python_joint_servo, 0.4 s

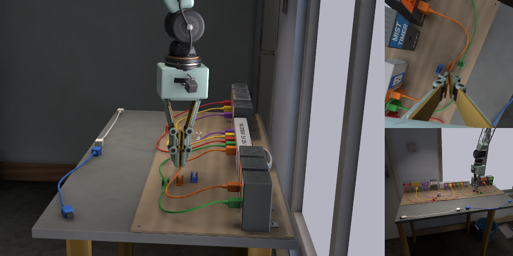R joints -17 51 109 0 21 -86, 729 219 865, -1 0 -100, -97 -23 1, 3. Torso joints 222. Base. Camera 820 -1160 1330, -4 96 -27, 100 5 3
arm.servo_j([-0.303, 0.882, 1.903, 0.003, 0.369, -1.500])
arm.gripper.move(0.003)
torso.move(0.222)
base.move(0.000, 0.000, 0.000)

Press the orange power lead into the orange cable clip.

arm.servo_j([-0.302, 0.888, 1.908, 0.009, 0.348, -1.508])
arm.gripper.move(0.000)
